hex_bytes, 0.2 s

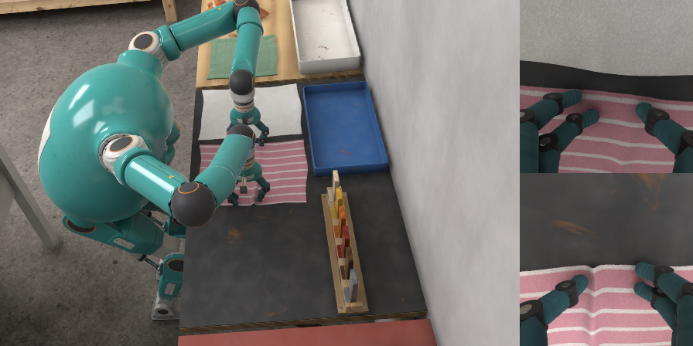R -124 1184 985, -1 100 0, -100 -1 -1, 49, tips 0 -28 146, 12 38 147, -12 38 147. L -130 1184 1207, -2 100 -2, 100 2 2, 48, tips 0 41 145, 12 -34 147, -12 -15 147. Base. Camera 1201, -6 74 67, 100 8 0

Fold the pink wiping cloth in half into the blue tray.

800800800800800800BB78008137F7800800800800800800800800800800800800C9A8007547E68008767E680087A7CF800800800
